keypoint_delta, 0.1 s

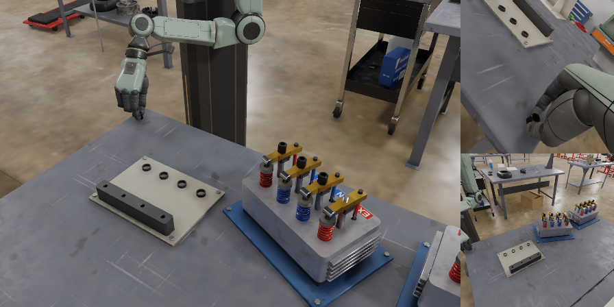R -291 682 1102, -1 100 -3, -24 -3 -97, 3, tips 19 41 149, 21 72 150, 8 53 87, -13 48 77. Base. Camera 703, 0 61 79, 100 1 0

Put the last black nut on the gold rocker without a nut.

R504494496499500496501500504t501510497i501491497m500500496r500500497 B500500500
